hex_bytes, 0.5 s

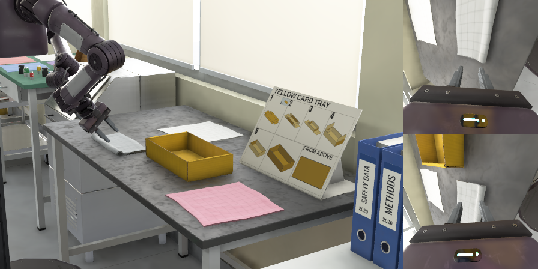R -331 642 2227, 53 76 37, -57 65 -50, 40. L -442 635 2426, 52 80 30, -69 60 -41, 37. Base. Camera 1523, 0 28 96, 100 0 0

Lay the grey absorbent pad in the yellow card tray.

71672084B6AC6AA4BF8EC61B64F7BD52580A801920800800800
